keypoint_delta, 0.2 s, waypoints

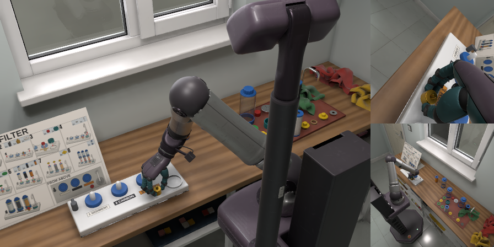R -137 1016 955, 0 100 0, -83 0 -55, 21, tips 15 27 124, 24 62 125, 6 65 125, -10 41 66, -22 39 59. Base. Camera 1868, -2 61 79, 100 4 0

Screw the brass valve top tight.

R501500501488500476512500521t505534486i497483494m499483493r500500496l501500497 B500500500
